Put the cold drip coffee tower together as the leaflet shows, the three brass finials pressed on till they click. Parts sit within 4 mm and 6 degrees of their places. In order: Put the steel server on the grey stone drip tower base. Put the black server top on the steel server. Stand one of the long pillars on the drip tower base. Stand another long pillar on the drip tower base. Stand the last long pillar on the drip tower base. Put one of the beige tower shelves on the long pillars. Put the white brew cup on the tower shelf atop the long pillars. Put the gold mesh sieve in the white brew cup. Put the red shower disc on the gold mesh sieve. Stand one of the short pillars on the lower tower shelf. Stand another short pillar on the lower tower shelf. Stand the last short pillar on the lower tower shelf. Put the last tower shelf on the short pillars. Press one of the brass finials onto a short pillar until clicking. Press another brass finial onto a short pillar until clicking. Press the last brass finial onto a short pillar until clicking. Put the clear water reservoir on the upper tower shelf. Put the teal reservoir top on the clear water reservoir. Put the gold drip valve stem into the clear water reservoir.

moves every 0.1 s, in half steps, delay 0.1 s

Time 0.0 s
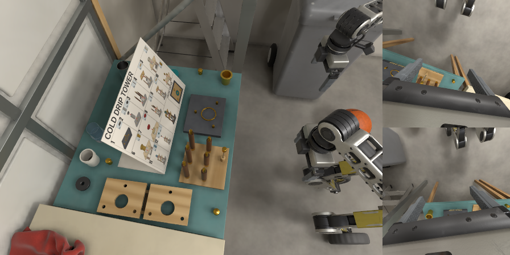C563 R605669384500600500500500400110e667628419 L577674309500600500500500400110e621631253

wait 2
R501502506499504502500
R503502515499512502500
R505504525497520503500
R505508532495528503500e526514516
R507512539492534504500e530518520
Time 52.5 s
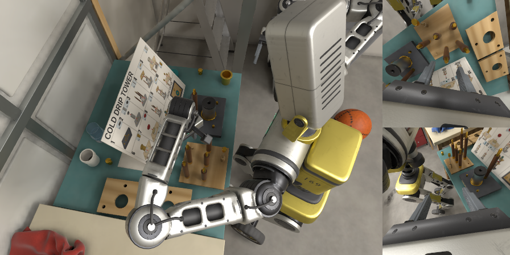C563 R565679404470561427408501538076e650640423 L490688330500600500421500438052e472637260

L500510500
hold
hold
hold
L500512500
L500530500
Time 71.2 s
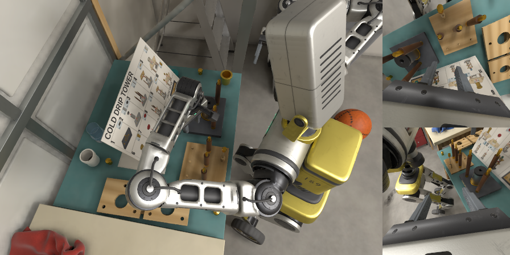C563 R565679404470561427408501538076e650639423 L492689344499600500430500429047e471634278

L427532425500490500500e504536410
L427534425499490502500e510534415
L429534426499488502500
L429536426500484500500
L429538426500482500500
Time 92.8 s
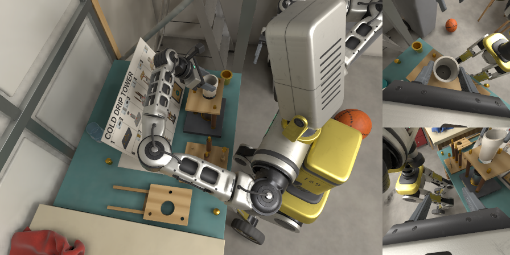C563 R565679404470561427408501538076e650640423 L513677386564574519528500404059e472646304

L500512500
L500512500
L500510500
L500510500
L500512500
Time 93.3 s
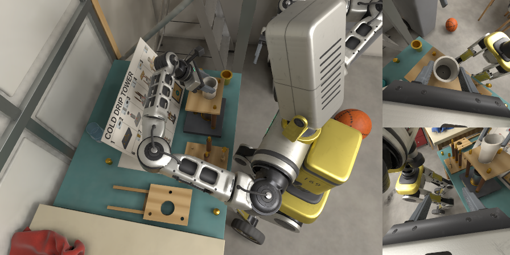C563 R565679404470561427408501538076e650640423 L512680386564575518528500404059e471647304

L500512500
L500510500
L500510500
L500512500
L500512500
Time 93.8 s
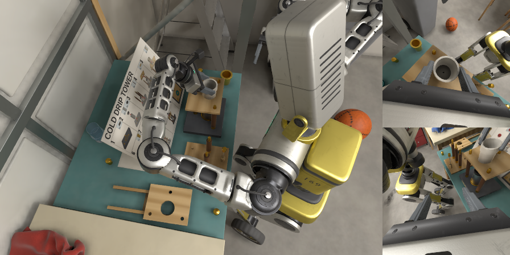C563 R565679404470561427408501538076e650640423 L512683386564574519528500404059e471649304

L500510500
L500510500
L500512500
L500512500
L500512500
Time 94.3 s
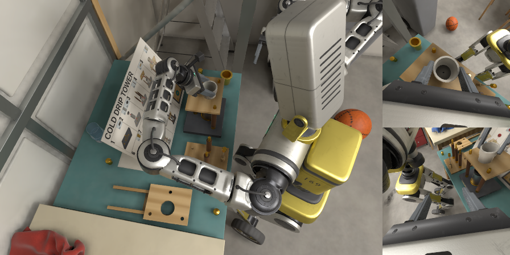C563 R565679404470561427408501538076e650640423 L512686386564575519528500404059e471650304

L500510500
L500510500
L500512500
L500512500
L500510500
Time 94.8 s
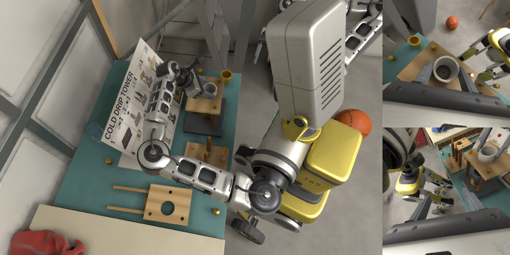C563 R565679404470561427408501538076e650640423 L512690386564575518528500404059e470652304

L500510500
L500512500
L500510500
hold
L500500500
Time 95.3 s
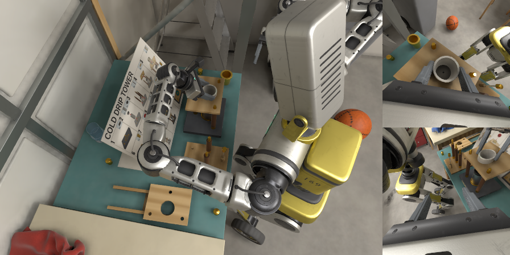C563 R565679404470561427408501538076e650640423 L512692386564574519528500404059e470654304

hold
hold
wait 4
R500502500500498500500
R503506497502494501500e499514507
R504512495503488505500e497526513
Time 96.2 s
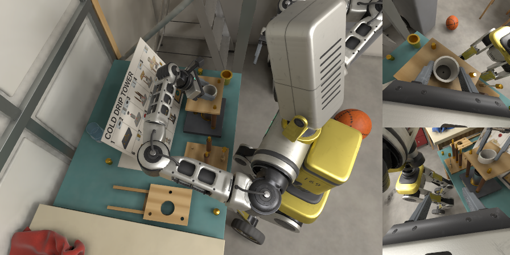C563 R565679404471561426407501537076e650640423 L512692386564574519528500404059e470654304

R504520493506480508500e494536521
R503526490508474509500e486544527
R500532487512468510500e481554533
R497536487517462511500e467560540
R493536489521456512500e453554544
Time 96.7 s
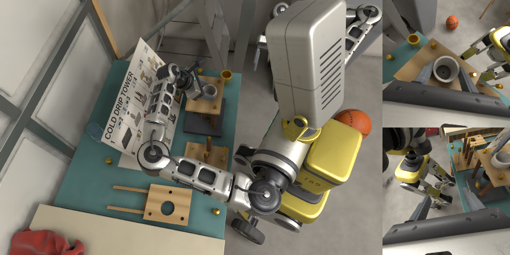C563 R566686401483565426401490514076e647650429 L512692386564575519528500404059e470653304

R489536491525454510500e441544547
R483536496530452511500
R479532501535452511500e425526542 Le501500498
R475526505538454510500e421512536 Le501500498
R471520513541456510500e419500532
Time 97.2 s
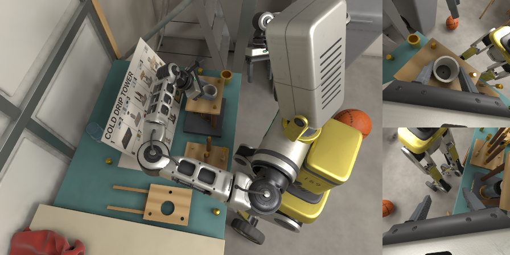C563 R561695400505583445407484466076e631662441 L512692386564575518528500404059e470653304

R470514517541460507500e426488524 Le500502500
R473506517538466508500e433480515
R476500517533470507500e443478510
R479498516527478504500e454480506
R483498512520486504500e471484504
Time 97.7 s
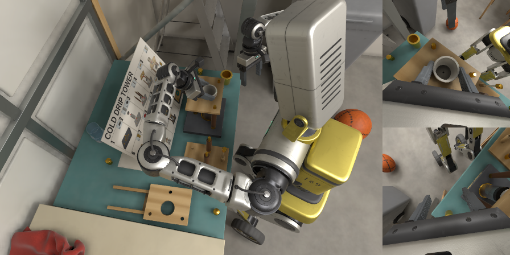C563 R554697404513597480425496434076e612659447 L512692386564574519528500404059e470654304

R492498506512492502500
hold
L500500500
R500500500
hold
L500500500500500500517
hold
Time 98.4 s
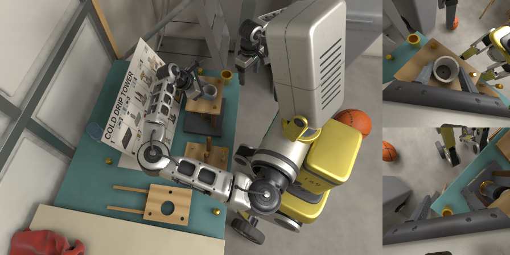C563 R552697406512598488429500430076e607657447 L512692386564574519528500404059e470654304

hold
hold
R499502502 L500498500
R493508512500502500500 L500486500
R484518526498506499508 L498472499
R473532545497512497500 L494466495
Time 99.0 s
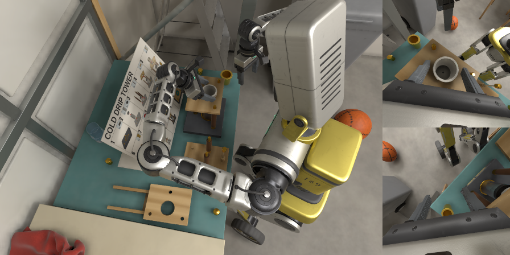C563 R551698407512598487428500431076e607657447 L512690386564574519528500404076e470653304

R465544562497516497500 L486466486500498503500
R459550572497516497500 L468468469498496506500
R455550577495514496500 L451472449496496507500
R454542576495514496500 L437482435498494509500e488480433
R454534569497512497500 L430490427497494510500
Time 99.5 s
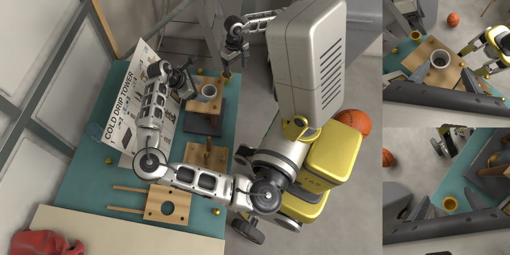C563 R541710425514597481419500441084e605662448 L504682377560578520531500405076e469648297

R467532550498510499500 L430500425495494512500
R480532530498506499500 L430510425495492512500
R490526512 L433520424494492511500
R495518503500502500500 L436526424494492511500
R499510502 L444524433494492511500e505502440
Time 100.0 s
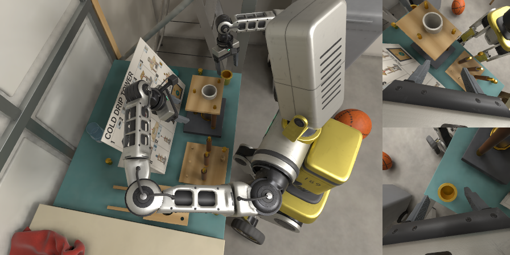C563 R535718435514597478415500447084e599665448 L485684357550584521538500407076e467647276

R500506500e502494501 L452516442495492512500e508496449
L463510460495494509500
L477508474496498505500
L487504487497500503500
hold
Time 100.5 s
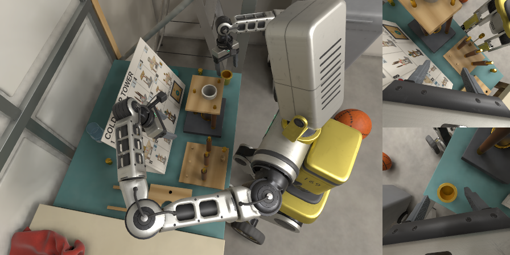C563 R534720435514597478415500447084e599664448 L475688345543588520542500409076e468648265

hold
hold
R500518500
R500536500
R500542500
R500536500
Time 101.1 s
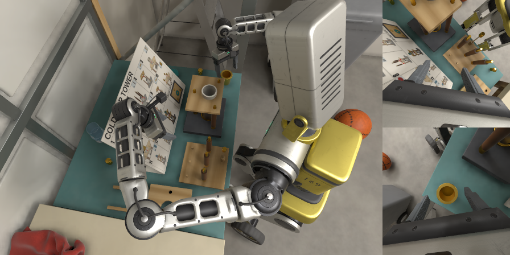C563 R534723435514597478415500447084e599665448 L474688345542588520542500409076e468648264

R500520500
R500506500
hold
R501500498502500501460
R501500498502500501460
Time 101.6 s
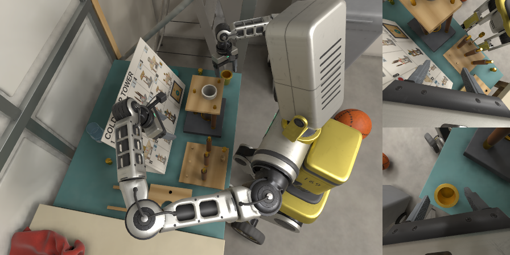C563 R534728435514597478415500447084e598667448 L474688345542588520542500409076e468648264

R500500500500500500460
R499500502500500500490
R500500500500500500490
R500500500500500500490
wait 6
R500486500
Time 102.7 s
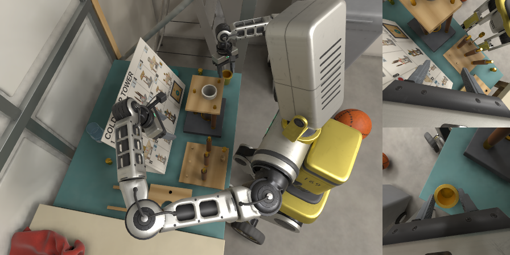C563 R534728435514597478415500447056e599667448 L474688345542588520542500409076e468648264

R500472500
R498458499500502500500
R497446495500508500500
R491426482500514500500
R484410469500522500500
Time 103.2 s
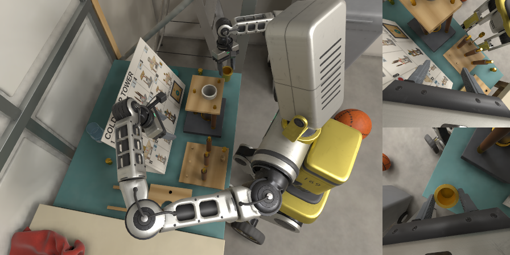C563 R534720434513597478414500449056e599665448 L474688345542588520542500409076e468648264

R477404458500528500500
R475406451498530499500e476466498
R474406450498528499500e474460497
R472404452500526500500
R472406452500526500500
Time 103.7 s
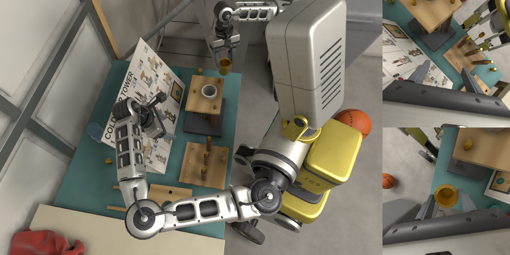C563 R528694423507597476404500472056e594656448 L474687345542588520542500409076e468648264

R471410448500526500500
R467422437500528500500
R464436424499528502500
R463456413499528502500e452462479
R464472406500528500500e451462475
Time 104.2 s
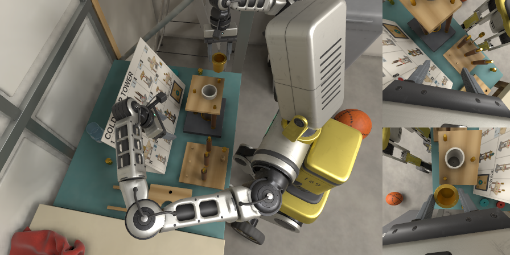C563 R520672407501597475400500497056e582645444 L474688345542588520542500409076e468648264

R466488412498528499500e453470475
R470500426497526500500
R481508451499520502500
R492514475500512500500
R498518493500506500500
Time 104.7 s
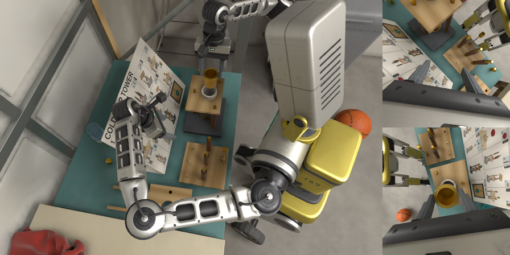C563 R512669386495597475402500521056e571638438 L474688345542588520542500409076e468648264

R498522499
R499516502
R499510502
hold
R500502500
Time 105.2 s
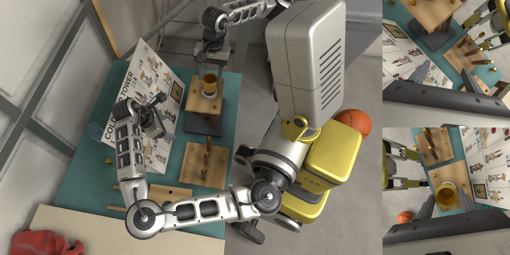C563 R511673385494597475403500524056e571640439 L474688345542588520542500409076e468648264

hold
hold
R500502500
R500506500
R499510502
R499512502
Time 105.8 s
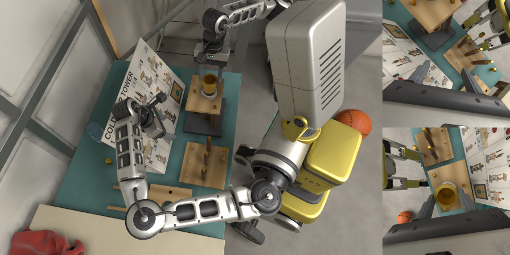C563 R511674385494597475403500524056e571640439 L474688345542588520542500409076e468648264

R500512500
R501512498
R500512500
R502510501
R502510501
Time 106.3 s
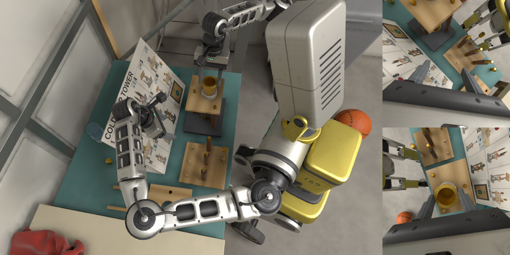C563 R511678385494597475403500524056e571642439 L474688345542588520542500409076e468648264

R500512500
R498512499
R500510500
R500510500
R500512500
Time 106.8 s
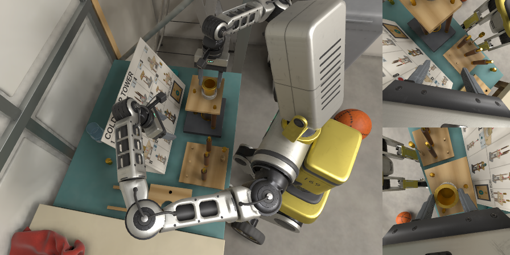C563 R511681385494597475403500524056e571643440 L474688345542588520542500409076e468648264

R500512500
R500510500
R500510500
R500512500
R500512500
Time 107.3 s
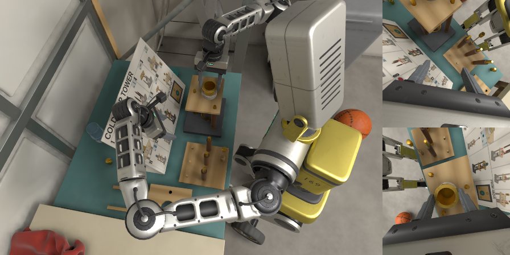C563 R511684385494597475403500524056e571645440 L474688345542588520542500409076e468648264

R500510500
R500510500
R500512500
R500512500
R500510500
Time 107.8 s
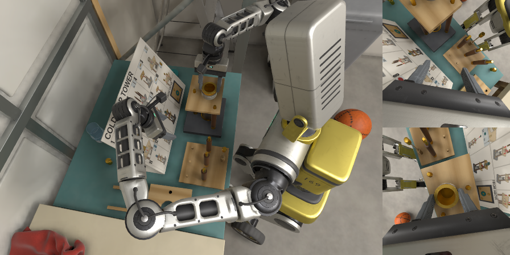C563 R511687385494597475403500523056e571646441 L474688345542588520542500409076e468648264

R500510500
R500510500
hold
hold
R500502500499500502518
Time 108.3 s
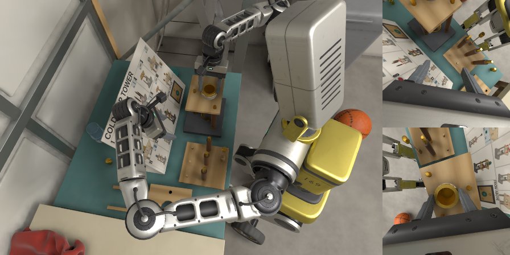C563 R511689385494597475403500524056e571648441 L474687345542588520542500409076e468648264

hold
R500500500500500500500
R500500500
R500494500
R500482500
R500470500500502500500e501480496
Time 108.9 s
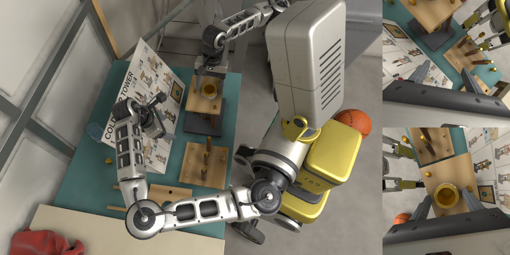C563 R511689385494597475403500524074e571648441 L474688345542588520542500409076e468648264

R499468502497504500500
R496470507494510501500
R492472522490518502500
R487478538488524505500
R479492560486530507500
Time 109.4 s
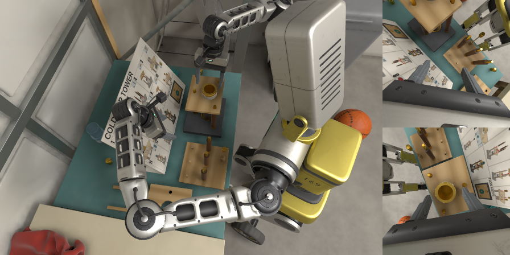C563 R510681387491596472405500531074e574645441 L474688345542588520542500409076e468648264

R474508577484532507500
R471522590484534507500
R467534594484534510500
R463540596486534511500
R461544595488534511500e525526507
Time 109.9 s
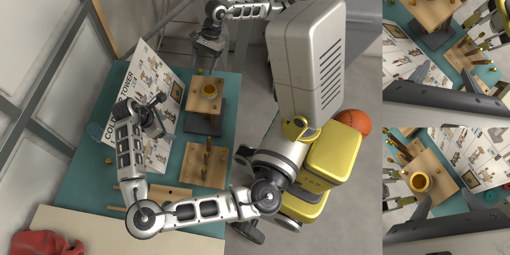C563 R503684408474589463419500558074e585652446 L474688345542588520542500409076e468648264

R459550591490534512500e519524505
R455554587490534512500e510528503
R452560584490534512500
R447562578491534514500 L500500500
R440560570493534515500
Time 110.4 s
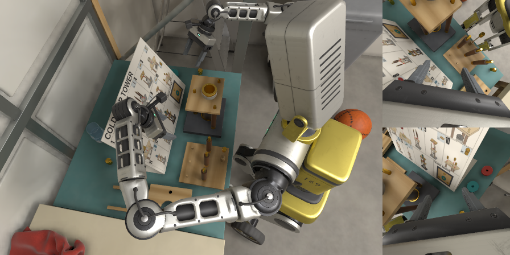C563 R491698433453581465441501581074e589660447 L474688345542588520542500409076e468648264

R431556562495534516500
R420548553495534516500
R408538543493534518500
R397528532495534519500
R391526522498534519500
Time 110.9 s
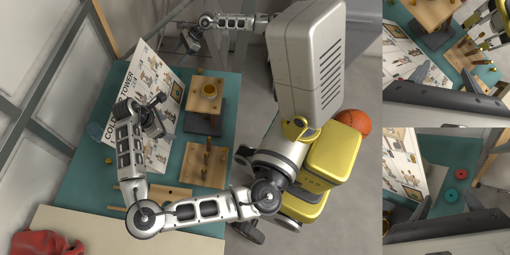C563 R471712450433571478469501595074e578669445 L474688345542589520542500409076e468648264

R391526517498534519500
R400532511498532519500
R421540508500528518500
R447542505501524514500
R472538503501516508500
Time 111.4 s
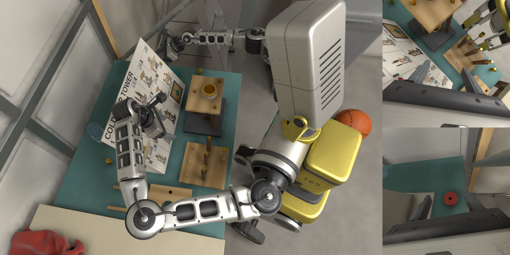C563 R446721455419558499498500600074e558677434 L474688345542589520542500409076e468648264

R487528500501510506500
R496520499
R497512497
R498506499
R498502499
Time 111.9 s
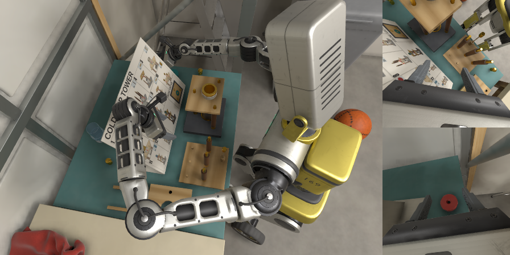C563 R442728456416555506507500600074e554682430 L474688345542588520542500409076e468648264

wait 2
R500500500
hold
R500508500
R503524500
R503538500
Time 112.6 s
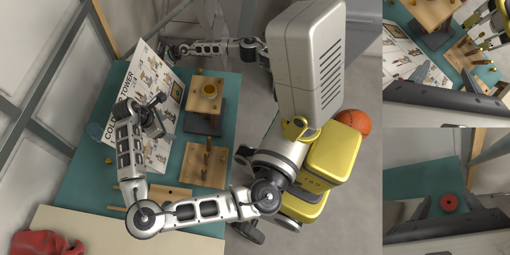C563 R442729456416555506507500600074e554683430 L474688345542588520542500409076e468648264

R502540501
R500532500
R500516500
hold
R500500500
